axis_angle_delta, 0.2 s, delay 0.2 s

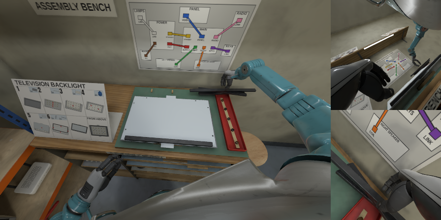R 543 -565 101, 0 0 -100, 95 -32 0, 30, tips 15 24 125, 21 69 125, 4 69 126. L 302 97 112, 56 -66 -50, -33 38 -87, 18, tips 15 -31 124, 21 -64 125, 4 -63 125. Base. Head -20 52. Camera 115 -26 613, 58 -21 -79, -34 -94 0

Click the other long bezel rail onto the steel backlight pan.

right position: -0.1 0.2 -2.3; rotation: 0.04 0.04 1.00 0.9; gripper: 3.0; thumb: 0.0 0.0 0.1; index: 0.0 0.0 0.0; middle: 0.0 0.0 0.0
left position: 0.0 0.0 0.0; gripper: 1.7; thumb: 0.0 0.0 0.0; index: 0.0 0.0 0.0; middle: 0.0 0.0 0.0
base: 0.0 0.0 0.0
head: 0.1 0.0
